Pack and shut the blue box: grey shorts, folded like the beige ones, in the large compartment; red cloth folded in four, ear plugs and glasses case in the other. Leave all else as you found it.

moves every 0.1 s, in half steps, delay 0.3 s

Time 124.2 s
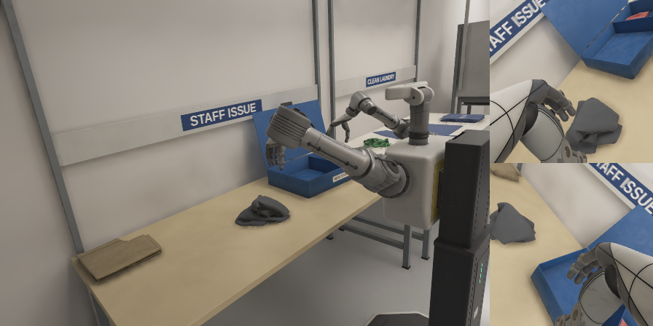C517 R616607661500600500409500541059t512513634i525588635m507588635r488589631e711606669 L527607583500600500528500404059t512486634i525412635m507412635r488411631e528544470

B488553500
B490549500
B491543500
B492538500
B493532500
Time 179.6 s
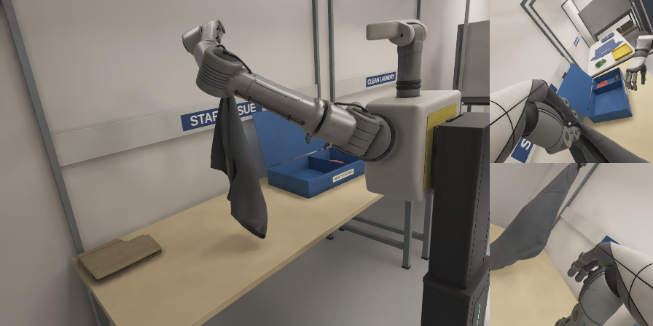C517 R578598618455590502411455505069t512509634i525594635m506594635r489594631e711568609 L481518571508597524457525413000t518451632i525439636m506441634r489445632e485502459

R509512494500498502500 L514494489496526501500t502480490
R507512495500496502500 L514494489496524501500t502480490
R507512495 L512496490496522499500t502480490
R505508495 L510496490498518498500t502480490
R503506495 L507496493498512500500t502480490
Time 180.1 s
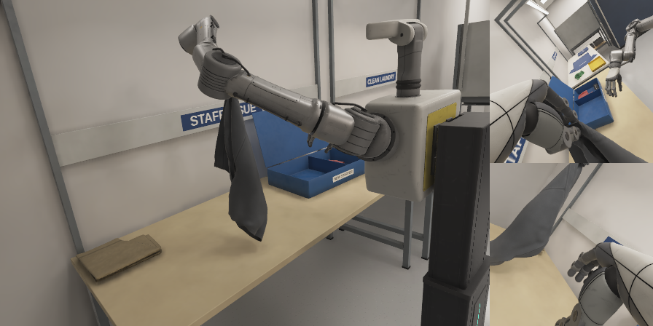C517 R580602617454589501411454503069t512509634i525594635m506594635r489594631e713568607 L485517569513598518436522426000t518451632i525439636m506441634r489445632e484503466

R501502496500500502500 L505496493498506500500t502480490
R501498496 Lt502480490
Lt502480490
Lt502480490
Lt502480490
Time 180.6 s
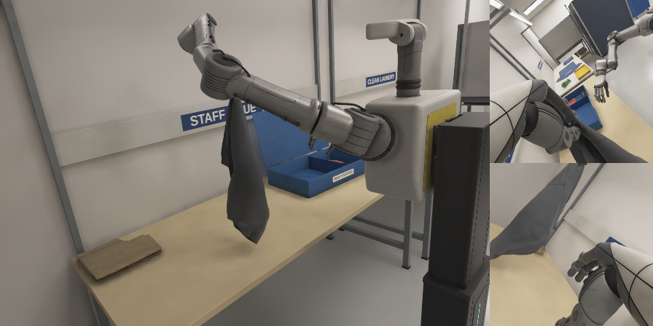C517 R581605617453588501412453502069t512509634i525594635m506594635r489594631e714569606 L487517568515598514427521435000t518451632i525439636m506441634r489445632e485504471

Lt502480490
Lt502480490
Lt502480490
Lt502480490
Lt502480490
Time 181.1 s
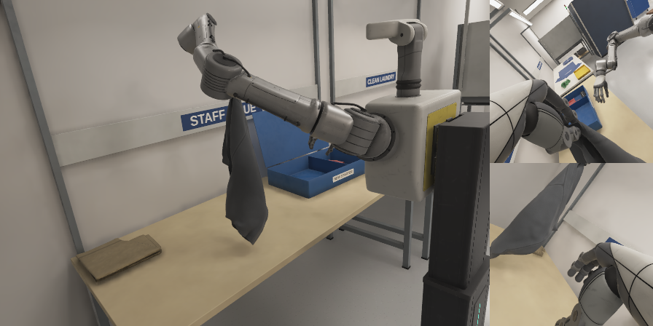C517 R581604617453588501412453502069t512509634i525594635m506594635r489594631e714569606 L487517568516598514427521435000t518451632i525439636m506441634r489445632e485504471

Lt502480490
Lt502480490
Lt502480490
Lt502480490
Lt502480490
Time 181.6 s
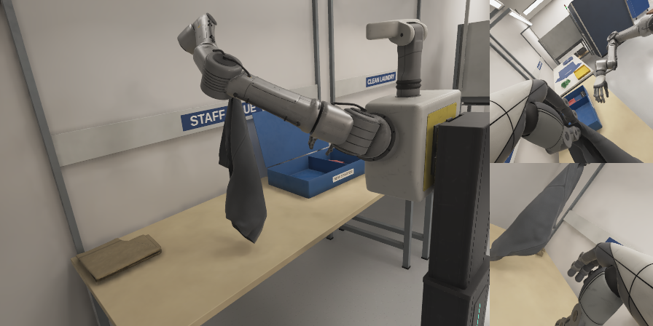C517 R581604617453588501412453502069t512509634i525594635m506594635r489594631e714569606 L487517568516598514427521435000t518451632i525439636m506441634r489445632e485504471

Lt502480490
Lt502480490
Lt502480490
Lt502480490
Lt502480490
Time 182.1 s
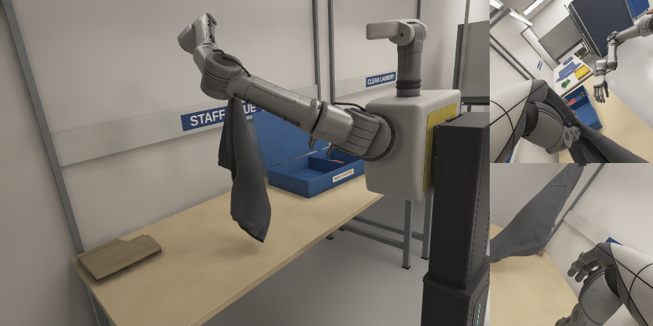C517 R581604617453588501412453502069t512509634i525594635m506594635r489594631e714569606 L487517568516598514427521435000t518451632i525439636m506441634r489445632e485504471

Lt502480490
Lt502480490
Lt502480490
Lt502480490
Lt502480490
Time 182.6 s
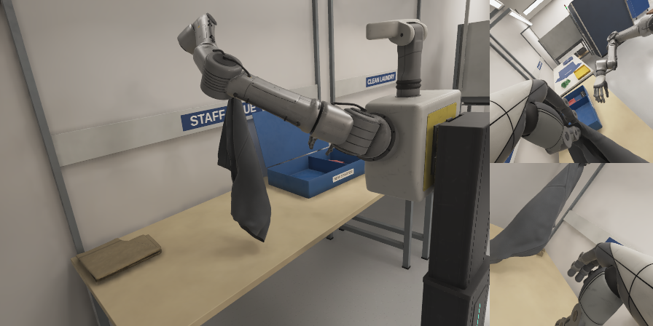C517 R581604617453588501412453502069t512509634i525594635m506594635r489594631e714569606 L487517568516598514427521435000t518451632i525439636m506441634r489445632e485504471

Lt502480490
Lt502480490
Lt502480490
Lt502480490
Lt502480490
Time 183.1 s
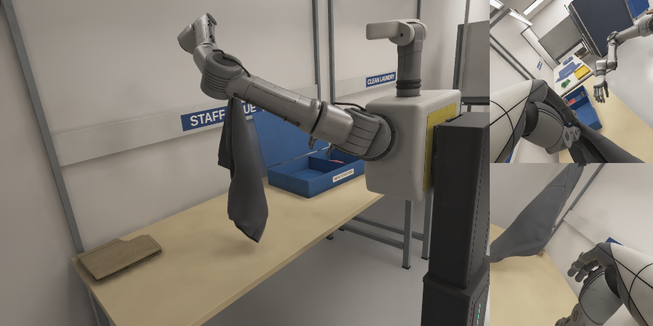C517 R581604617453588501412453502069t512509634i525594635m506594635r489594631e714569606 L487517568516598514427521435000t518451632i525439636m506441634r489445632e485504471

Lt502480490
Lt502480490
Lt502480490
Lt502480490
Lt502480490
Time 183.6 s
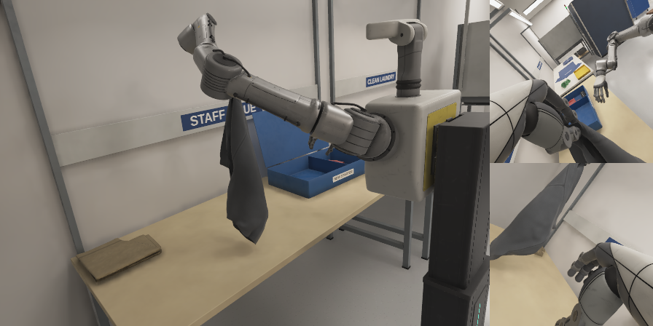C517 R581604617453588501412453502069t512509634i525594635m506594635r489594631e714569606 L487517568516598514427521435000t518451632i525439636m506441634r489445632e485504471

Lt502480490
Lt502480490
Lt502480490
Lt502480490
Lt502480490
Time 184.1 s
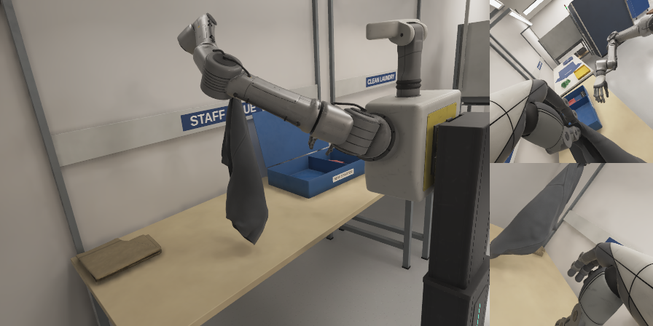C517 R581604617453588501412453502069t512509634i525594635m506594635r489594631e714569606 L487517568516598514427521435000t518451632i525439636m506441634r489445632e485504471

Lt502480490
Lt502480490
Lt502480490
Lt502480490
Lt502480490
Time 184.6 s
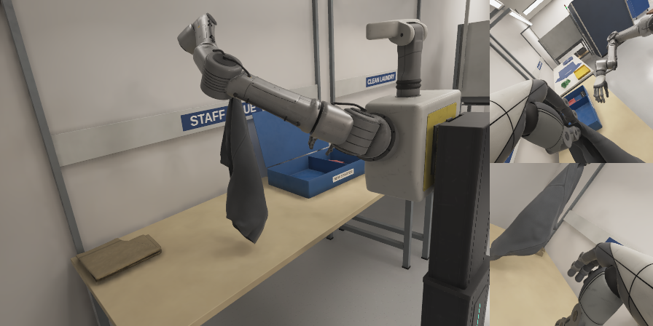C517 R581604617453588501412453502069t512509634i525594635m506594635r489594631e714569606 L487517568516598514427521435000t518451632i525439636m506441634r489445632e485504471

Lt502480490
Lt502480490
Lt502480490
Lt502480490
Lt502480490
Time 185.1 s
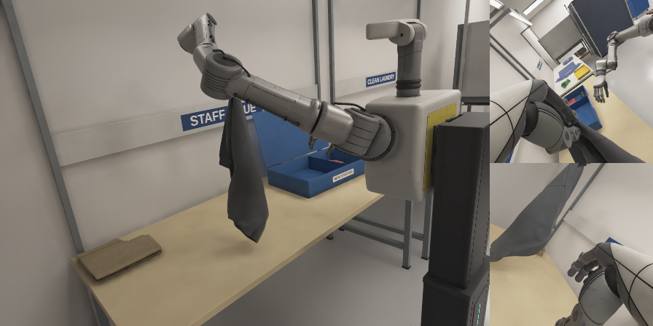C517 R581604617453588501412453502069t512509634i525594635m506594635r489594631e714569606 L487517568516598514427521435000t518451632i525439636m506441634r489445632e485504471

Lt502480490
Lt502480490
Lt502480490
Lt502480490
Lt502480490
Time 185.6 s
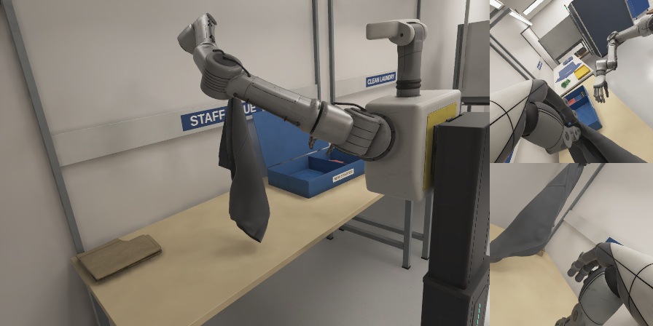C517 R581604617453588501412453502069t512509634i525594635m506594635r489594631e714569606 L487517568516598514427521435000t518451632i525439636m506441634r489445632e485504471

Lt502480490
Lt502480490
Lt502480490
Lt502480490
Lt502480490
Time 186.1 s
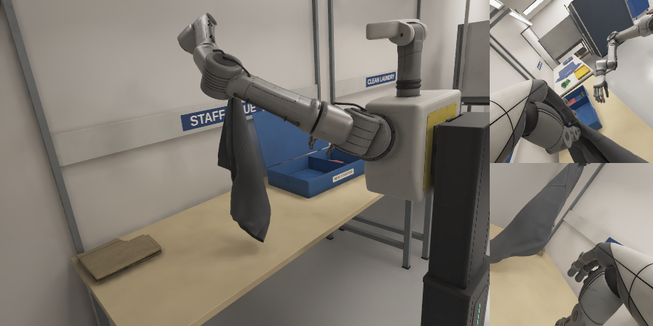C517 R581604617453588501412453502069t512509634i525594635m506594635r489594631e714569606 L487517568516598514427521435000t518451632i525439636m506441634r489445632e485504471

Lt502480490
Lt502480490
Lt502480490
Lt502480490
Lt502480490
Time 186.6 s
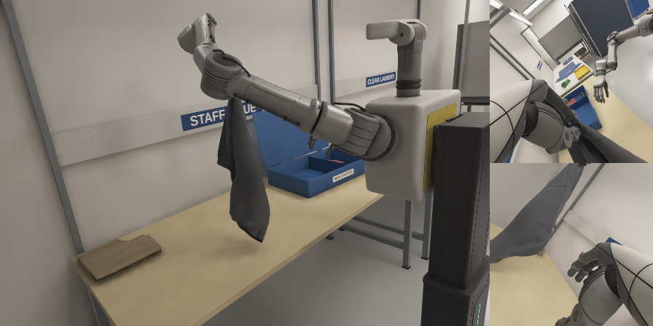C517 R581604617453588501412453502069t512509634i525594635m506594635r489594631e714569606 L487517568516598514427521435000t518451632i525439636m506441634r489445632e485504471

Lt502480490
Lt502480490
Lt502480490
Lt502480490
Lt502480490
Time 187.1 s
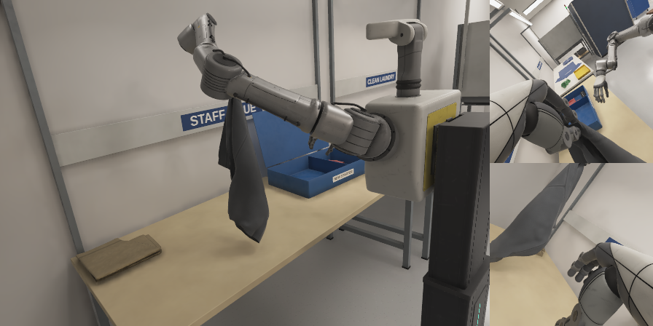C517 R581604617453588501412453502069t512509634i525594635m506594635r489594631e714569606 L487517568516598514427521435000t518451632i525439636m506441634r489445632e485504471

Lt502480490
Lt502480490
Lt502480490
Lt502480490
Lt502480490
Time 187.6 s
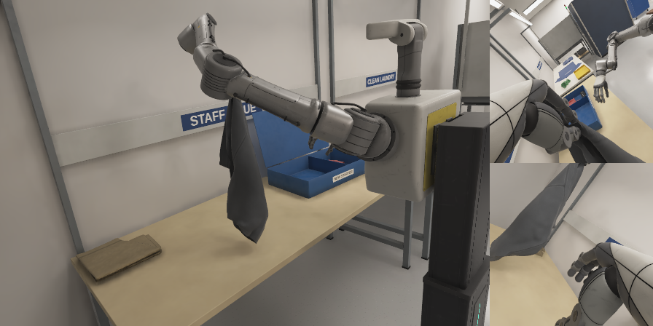C517 R581604617453588501412453502069t512509634i525594635m506594635r489594631e714569606 L487517568516598514427521435000t518451632i525439636m506441634r489445632e485504471

Lt502480490
Lt502480490
Lt502480490
Lt502480490
Lt502480490
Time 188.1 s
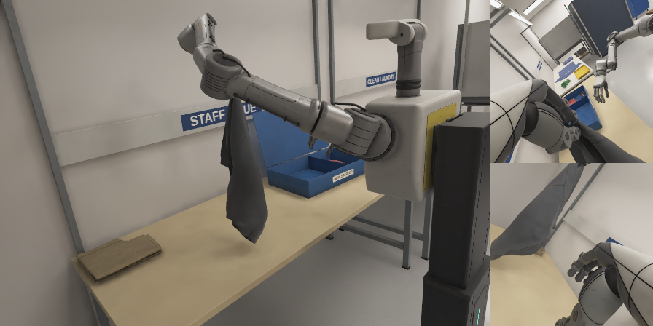C517 R581604617453588501412453502069t512509634i525594635m506594635r489594631e714569606 L487517568516598514427521435000t518451632i525439636m506441634r489445632e485504471

Lt502480490
Lt502480490
Lt502480490
Lt502480490
Lt502480490
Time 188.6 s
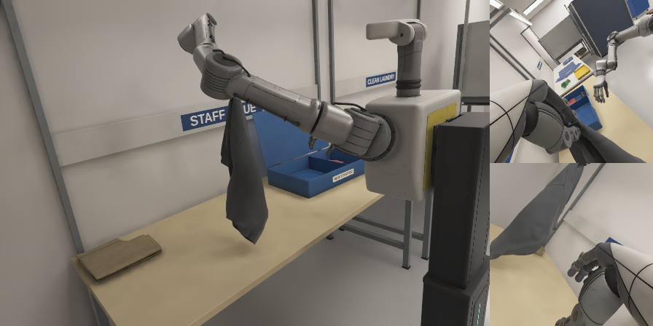C517 R581604617453588501412453502069t512509634i525594635m506594635r489594631e714569606 L487517568516598514427521435000t518451632i525439636m506441634r489445632e485504471

Lt502480490
Lt502480490
Lt502480490
Lt502480490
Lt502480490
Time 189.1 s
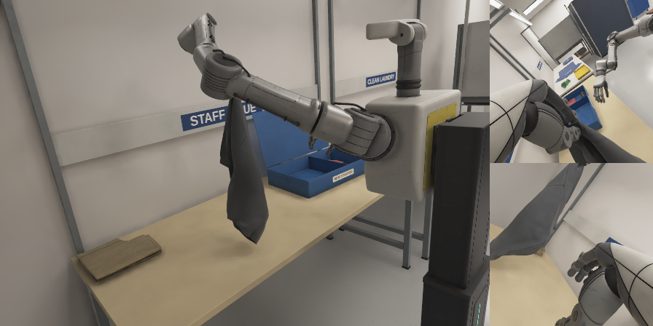C517 R581604617453588501412453502069t512509634i525594635m506594635r489594631e714569606 L487517568516598514427521435000t518451632i525439636m506441634r489445632e485504471

Lt502480490
Lt502480490
Lt502480490
Lt502480490
Lt502480490
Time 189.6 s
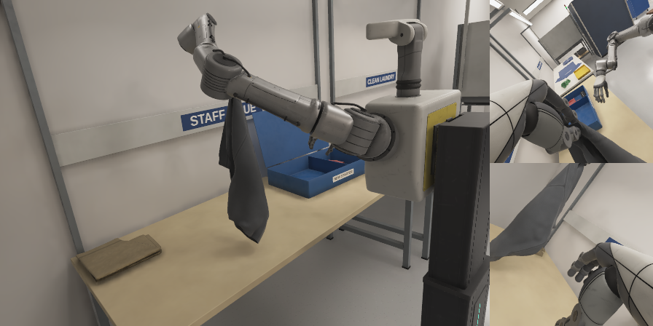C517 R581604617453588501412453502069t512509634i525594635m506594635r489594631e714569606 L487517568516598514427521435000t518451632i525439636m506441634r489445632e485504471

Lt502480490
Lt502480490
Lt502480490
Lt502480490
Lt502480490
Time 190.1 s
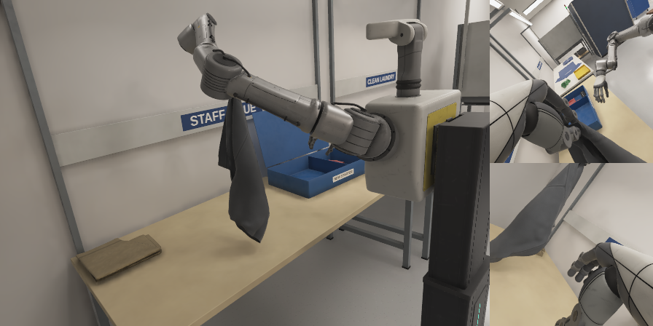C517 R581604617453588501412453502069t512509634i525594635m506594635r489594631e714569606 L487517568516598514427521435000t518451632i525439636m506441634r489445632e485504471

Lt502480490
Lt502480490
Lt502480490
Lt502480490
Lt502480490
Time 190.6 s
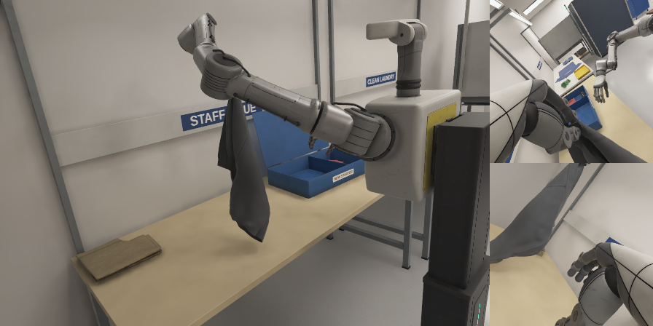C517 R581604617453588501412453502069t512509634i525594635m506594635r489594631e714569606 L487517568516598514427521435000t518451632i525439636m506441634r489445632e485504471

Lt502480490
Lt502480490
Lt502480490
Lt502480490
R504498499 L507498505t502480490
R513494504500500498500 L520498523t502480490
R522490510 L536498545t502480490
R529488517499502496500 L552496566t502480490
R536486522499504496500 L560496579500500502500t502480490
R537486524499504496500 L560498577t502480490e536490577
R536486520499504494500 L555498570500500502500t502480490e539490572
R531484517501504494500 L547498561t502480490e536494569
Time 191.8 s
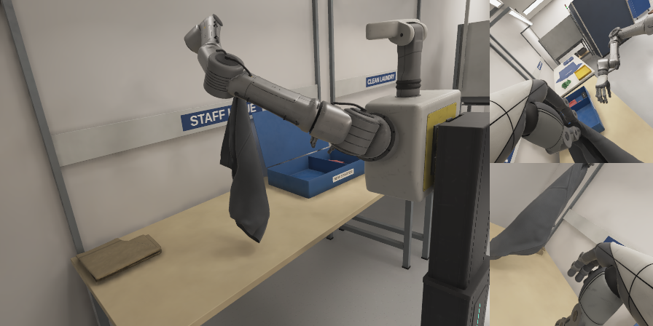C517 R584603619454589501411454502069t512509634i525594635m506594635r489594631e717562605 L493517577516598513427521435000t518451632i525439636m506441634r489445632e487504479

R529484515501504496500 L542498554t502480490e535498563
R527488514499504496500 L536498547t502480490e535500559
R524488512499502496500 L533498541500500502500t502480490e536500555
R522490510501502494500 L530498535t502480490e533500549
R518490509501504494500 L525500530t502480490e529502542
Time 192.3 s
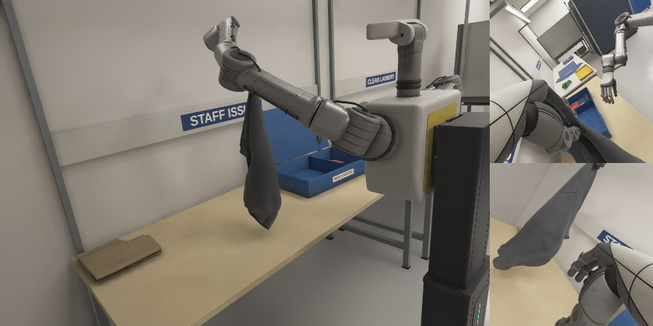C517 R593600626458591502410458506069t512509634i525594635m506594635r489594631e720545602 L507517596515598512426519435000t518451632i525439636m506441634r489445632e496502496

R515490507499504494500 L521500525t502480490
R513492506499504496500 L518498519500500500500t502480490
R511494504501504496500 L512498512t502480490
R508496501501504494500 L512500508500500502500t502480490
R504496499 L507500503t502480490
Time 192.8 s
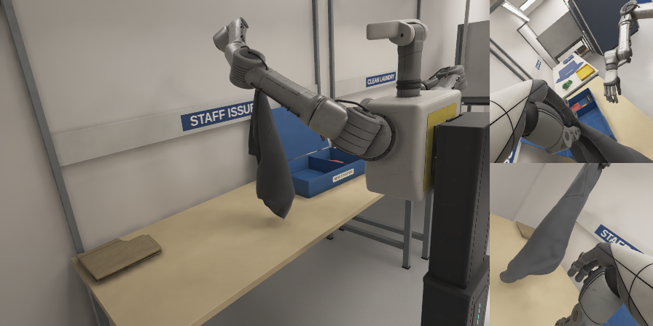C517 R599598630461592503408461508069t512509634i525594635m506594635r489594631e721536599 L513518606514598512426518435000t518451632i525439636m506441634r489445632e503502507

R502496498499502496500 L501502496t502480490
R499496496499502496500 L496510487t502480490
L488520478502500498500t502480490
R499496494502500498500 L482530469t502480490
R499498494499500496500 L477536463504498497500t502480490e457520461
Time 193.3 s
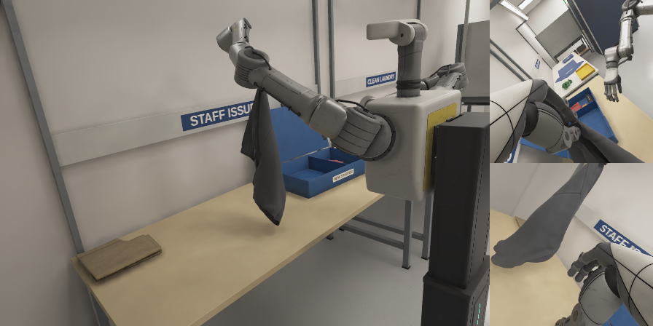C517 R601597631466594504407465511069t512509634i525594635m506594635r489594631e722534599 L516518610513598512426517435000t518451632i525439636m506441634r489445632e506502510

R499498496499500496500 L477540459504500497500t502480490e458520458
R499498496i500499500m500499500 L477540459501500496500t502480490e463522462
R499498496501502496500 L477538463501500496500t502480490e468524465
R497500496i500498500r500499500 L475538464502500498500t502480490
R495498495499502496500t500501500i500499500 L475538462502500498500t502480490
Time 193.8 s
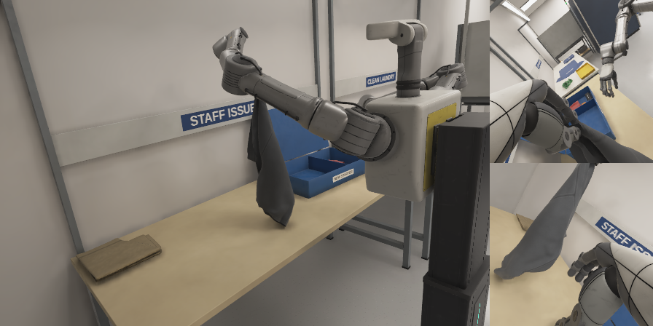C517 R601597631468595503406468512069t512509634i525594635m506594635r489594631e721535599 L511527604514598514426520435000t518451632i525439636m506441634r489445632e496506500

R495500495499502496500t500499500 L472540458502500498500t502480490
R493500493499504496500t500504500i500497500m500498500 L472542456502498498500t502480490
R491500493t500499500i500499500m500499500r500499500 L470542456502498498500t502480490
R489500494500502498500t500501500i500499500 L470542454502500498500t502480490e477524461
R489502494499502496500i500501500 L470544454502500498500t502480490e479524461
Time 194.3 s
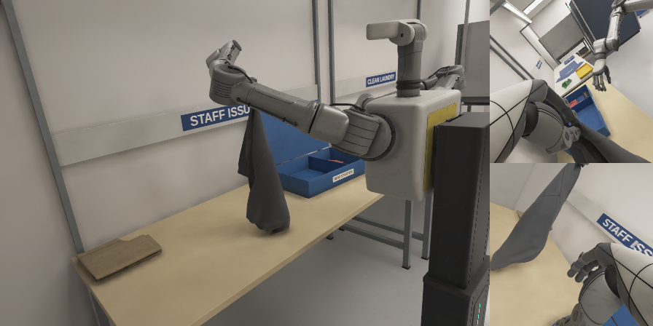C517 R600597631472596503405471513068t512509634i525592635m506593635r489593631e721536600 L505539595517597515427522436000t518451632i525439636m506441634r489445632e486512488

R488502492501504496500t500501500m500499500 L470546454502500498500t502480490e479528461
R488502492501504496500t500501500i499500500r500499500 L468548453502500498500t502480490e481528461
R486502492t500503500i500497500 L467546451502500498500t502480490
R484504491500502498500t500499500i500499500 L467546451502500498500t502480490
R486504490499502496500t500501500i500499500r500499500 L468548453502498498500t502480490
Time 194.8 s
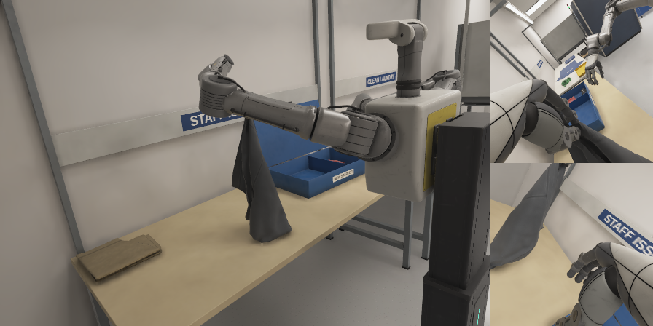C517 R598598630475597504405475516066t512510634i525591635m506592635r489592631e719541603 L497551584518597517428525435000t518451632i525439636m506441634r489445632e480518475

R486504492499502496500t500506500i500497500m500497500 L468548453t502480490
R485502493499504496500t500501500i500500501m500499500r500499500 L467548451500500498500t502480490e490524467
R484504491t500503500i500498500m500498500r500499500 L467546451501500496500t502480490e491524469
R484504491499502496500t500498500i500501500m500499500 L468546453t502480490e492526467
R484504491499502496500t500499500r500499500 L470546452502500498500t502480490e493526471
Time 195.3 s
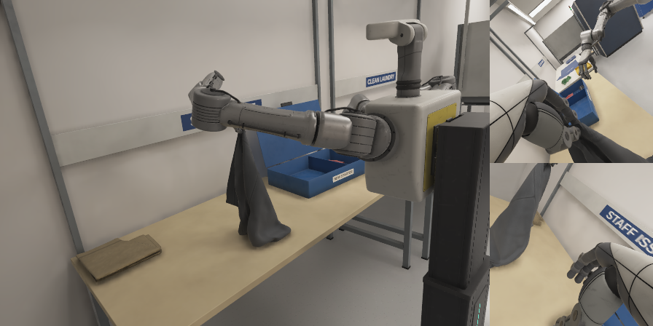C517 R594600629478598504404478518061t512512634i525589635m506590635r489591631e716547606 L488564572519596519429527435000t518451632i525439636m506441634r489445632e475526463

R485504493501504496500i500501500 L470546452t502480490
R486506492t500500499r500499500 L470546454502498498500t502480490
R486504490500502498500 L470546454t502480491
R486504490500502498500t500501500i500499500r500499500 L472544454t502480491
R484504491500504498500 L472544456500498498500t502480490
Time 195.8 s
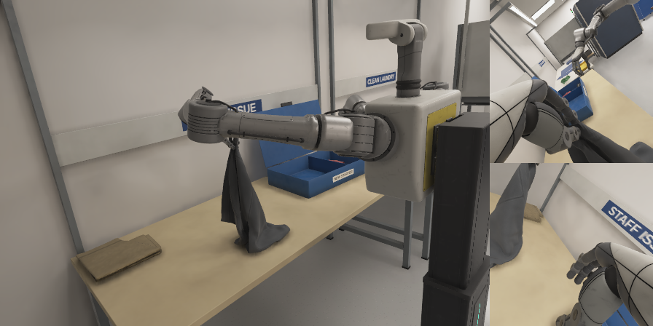C517 R590601627481598503404481521060t512513634i525589635m506589635r489590631e711553610 L481576561522595521430530435000t518451632i525439636m506441634r489445632e474532452

R484504491500504498500t500501500r500499500 L472544456500496498500t502480490m500507497
R484504491500504498500m500499500 L470544456502496500500t502480490
R484504491500504498500t500501500i500499500r500499500 L470544456t502480490
R482506489 L472544454500496500500t502480490
R482506489499502496500r500499500 L472544456500496498500t502480490
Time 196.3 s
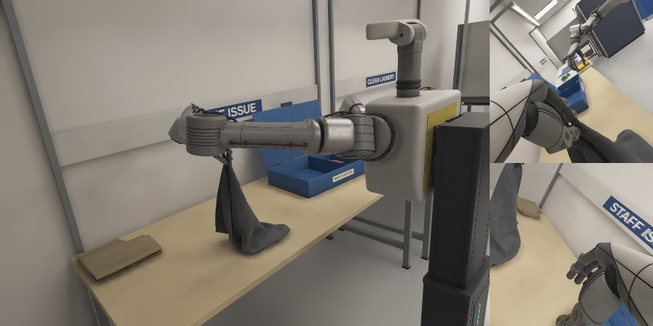C517 R585603625484599504404484524058t513514634i525588635m506589635r489589631e707558612 L472590549523595522432532434000t518451632i525439636m506441635r489445632e473538443

R482506489499504496500m500499500 L472544456t502480490
R482506489500504498500t500501500i500499500r500499500 L472544456502498500500t502480490
R480508487500504498500t500506500i500497500m500498500 L472544456502496500500t502480490e501540480
R480506487t500501500i500499500m500499500r500499500 L472544454t502480490
R480506487500502498500m500499500 L472544454500496498500t502480490
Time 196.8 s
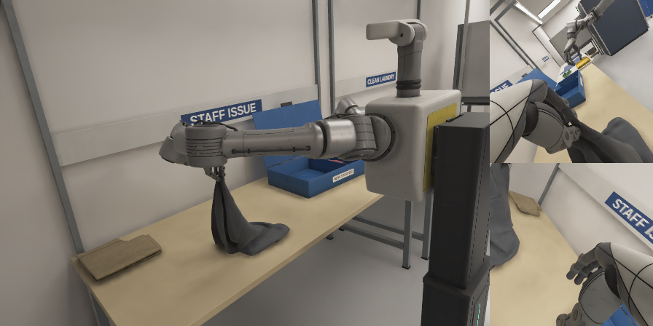C517 R580605623487599503405486527057t513515634i525587635m506588635r489588631e700564615 L464602537523594524435533432000t518451632i525439636m506441635r489445632e473544436

R480506487500504498500t500499500i500499500m500499500r500499500 L472542456t502480490
R480508489500504498500i500499500 L474544458502496500500t502480490
R480508487500502498500r500499500 L474544456t502480490e504538487
R478508488500504498500 L472544454500496500500t502480490e504546489
R477508486500504498500m500499500r500499500 L472544456t502480490e506546489
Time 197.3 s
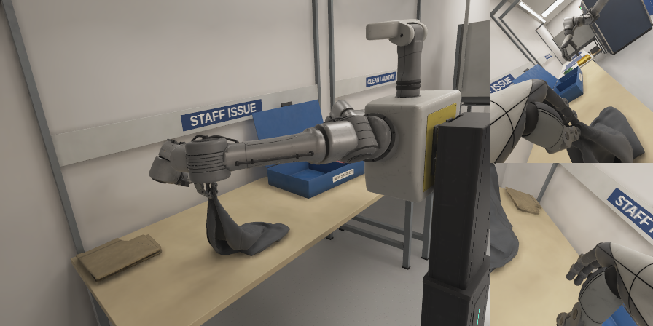C517 R575607620489599503405488530053t513516634i525586635m506586635r489587631e693570618 L457613527523594526437535430000t518451632i525439636m506441635r489445632e474552431

R477508486500502498500 L474544456502496500500t502480490e503538495
R477510486500502498500t500501500i500499500r500499500 L474546456t502480490e502536502
R476504488500504498500t500506500i500497500m500499500 L472542456500496500500t502480490e504540501
R480508487500504498500t500501500i500499500 L477540459500496498500t502480490
R484508489500502498500 L482532467t502480490
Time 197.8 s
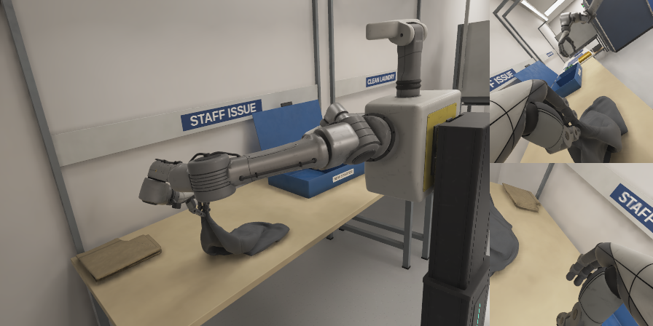C517 R568610617491600503406491533052t513517634i525585635m506585635r489586631e684575620 L448627514523593528440536429000t518451632i525439636m506441635r489445632e476561426

R491502493 L488518480t502480490
R497500496 L496506490t502480490
Lt502480490
Lt502480490
Lt502480490
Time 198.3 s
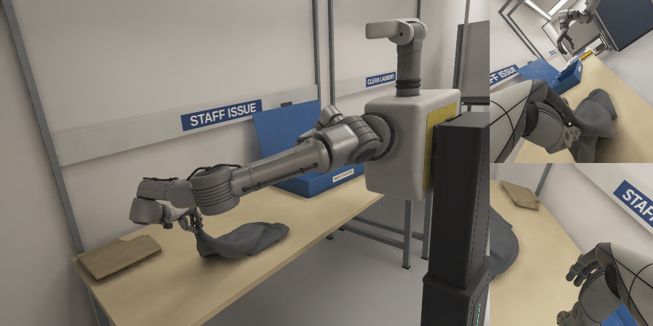C517 R563612614493600503407493535049t513518634i525583635m506584635r489585631e677578621 L442637505524593529442537428000t518451632i525439636m506441635r489445632e477569426

Lt502480490
Lt502480490
R504500501 L504498501t502480490
Lt502480490
Lt502480490
Lt502480490
Lt502480490
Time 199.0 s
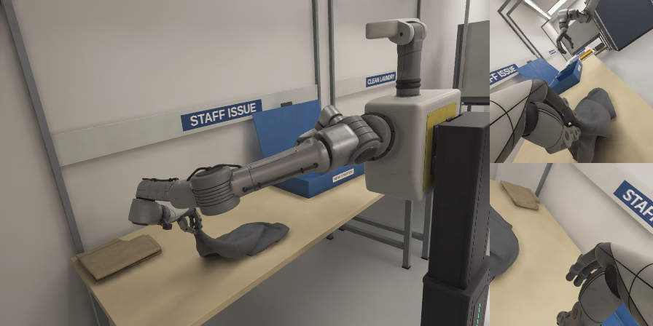C517 R562612614493600503407493535049t513518634i525584635m506584635r489585631e676578621 L442637505523593529442537428000t518451632i525439636m506441635r489445632e477569426

Lt502480490
L504496499t502480490
L506496501t502480490 B500501500
L507496503t502480490 B500502500
L509496503502500500500t502480490 B500504500
L509498505t502480490 B501505500
L511498504t502480490 B501505500
L511498506t502480490 B500506500
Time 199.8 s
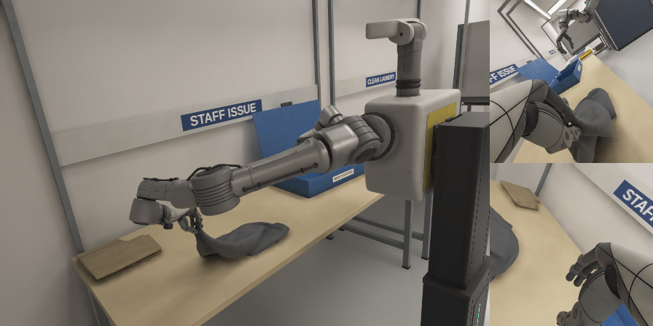C517 R562612614493600503407493535049t513518634i525584635m506584635r489585631e676578621 L442637505523593529442537428000t518451632i525439636m506441635r489445632e477569426

L515496507t502480490 B500507500
L517496507t502480490 B501508500
R504498499 L518496509t502480490 B501508501
L516498511t502480490 B501509501
L518498513t502480490 B501511500
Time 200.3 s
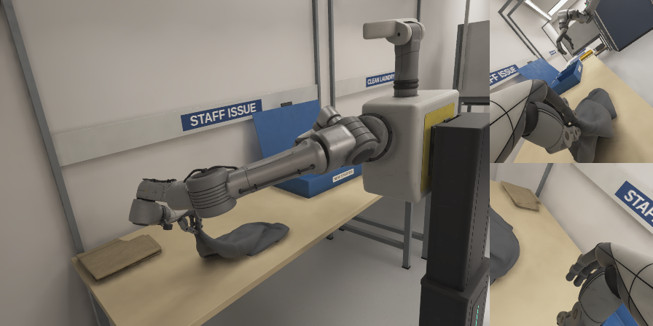C517 R560612612493600503407493535049t513518634i525584635m506584635r489585631e674578619 L442637505524593529442538428000t518451632i525439636m506441635r489445632e474569423

L522496512t502480490 B501512500
L522496512t502480490 B501512500
L522496512t502480490 B501512500
L525498516t502480490e497496505 B501513500
L527498516t502480490 B501514500
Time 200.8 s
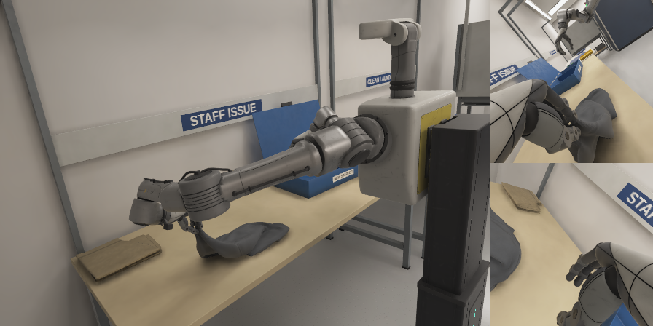C517 R555612609493600503407493535049t513518634i525584635m506584635r489585631e670578616 L442637505523593529442537428000t518451632i525439636m506441635r489445632e470568419

L525496518t502480490 B501515500
L525496516t502480490 B502515501
L527498516t502480490 B502516501
L529498517t502480490 B501516500
L530496519t502480490 B501517500
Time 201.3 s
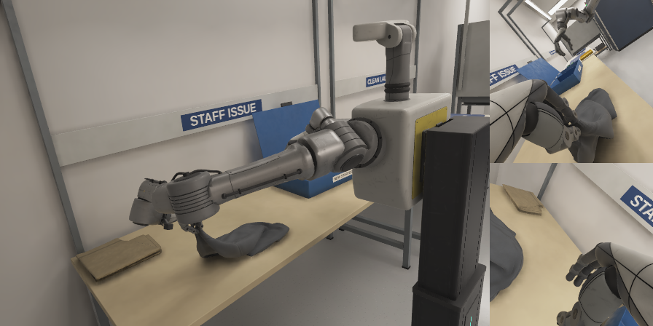C517 R550612605493600503407493535049t513518634i525584635m506584635r489585631e664579612 L442637505523593529442537428000t518451632i525439636m506441635r489445632e465567414

L532496519t502480490 B502517501
L532496519t502480490 B502517500
L530498519t502480490 B501517500
L530496521t502480490e497498509 B501518500
L532496519t502480490e497496509 B502518501
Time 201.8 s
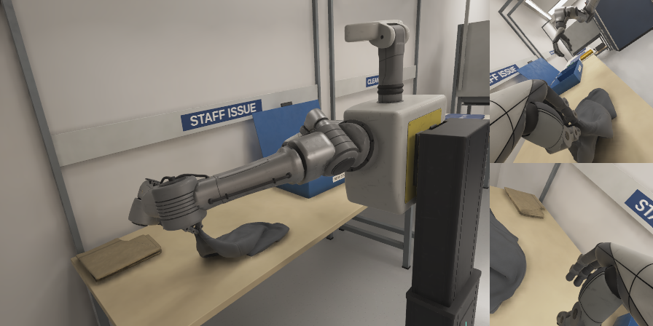C517 R542612600493600503406493535049t513518634i525584635m506584635r489585631e656579607 L442637505523593529442537428000t518451632i525439636m506441635r489445632e458567408

L532498519t502480490 B502517501
L530498521t502480490 B501517500
L532496521t502480490 B501518500
L532496519t502480490 B502518500
L529498517t502480490 B502517500
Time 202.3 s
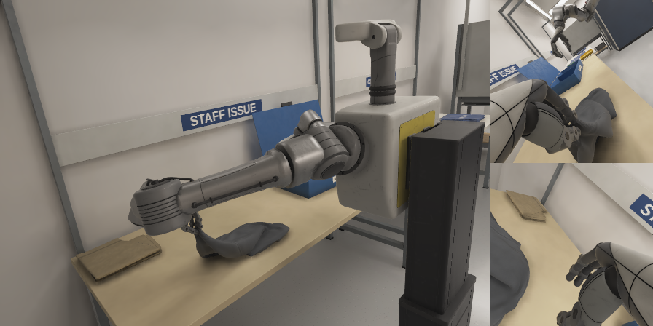C517 R534612594493600503406493534049t513518634i525584635m506584635r489585631e648578601 L442637505523593529442538428000t518451632i525439636m506441635r489445632e450566403

L530498519t502480490 B501517500
L530496519t502480490 B501517501
L530496519t502480490 B502517501
L529498517t502480490e495498517 B502516500
L527498518t502480490 B501516500
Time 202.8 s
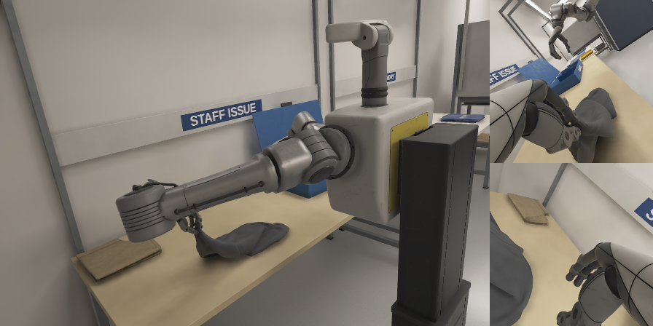C517 R528612589493600503406493535049t513518634i525584635m506584635r489585631e641578596 L442637505523593529442538428000t518451632i525439636m506441635r489445632e442567399

L527496518t502480490 B501515500
L527496516t502480490 B501515500
L527496516t502480490 B501514500
L523498514t502480490 B501513501
L523498514t502480490 B502513501
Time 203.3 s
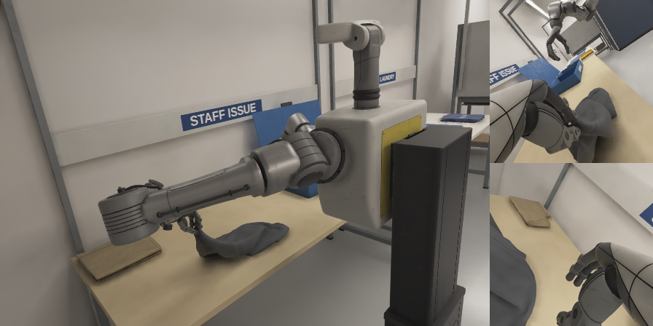C517 R520612583493600503406493534049t513518634i525584635m506584635r489585631e634578591 L441637505523593529442537427000t518451632i525439636m506441635r489445632e435567396

L523498514t502480490 B501512500
L520498513t502480490 B501511500
L520496511t502480490 B501511500
L518496509t502480490 B501510500
L516498509t502480490 B501509500
